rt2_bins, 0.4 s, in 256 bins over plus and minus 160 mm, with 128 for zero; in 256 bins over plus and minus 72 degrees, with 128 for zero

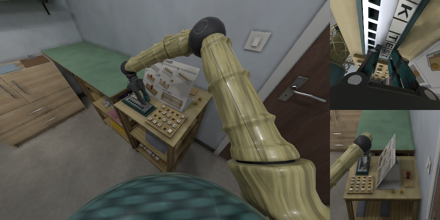R 731 84 57, -33 -36 -87, 74 -68 -1, 29. Head -5 46. Camera 131 -7 564, 70 -6 -71, -8 -100 0

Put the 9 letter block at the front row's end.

0 127 128 140 128 128 128 189 128 128
